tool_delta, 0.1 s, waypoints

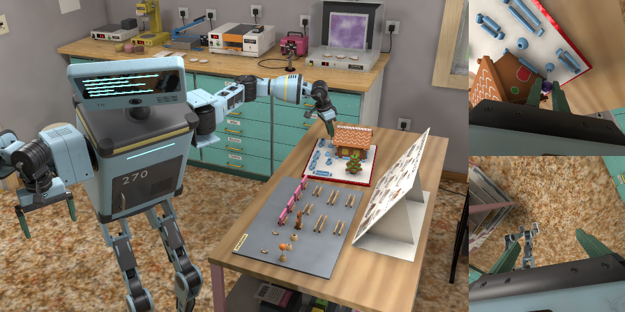R -524 751 1008, 0 100 0, -83 0 -56, 110. L 383 927 1840, 29 96 1, -18 5 98, 20. Base. Camera 1012, -2 49 87, 100 4 0

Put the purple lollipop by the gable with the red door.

L501500502500500500480 B500500500
